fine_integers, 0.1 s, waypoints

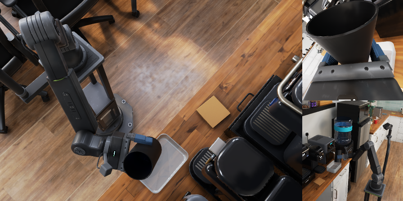R 493 -96 165, 84 53 -7, 43 -76 -49, 79. Camera 585 -171 966, -23 25 -94, 74 67 0
49301,-9602,16451,-18954,-445,-15187,7928

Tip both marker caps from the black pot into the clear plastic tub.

49977,-2000,15487,-18116,3950,-14024,6932
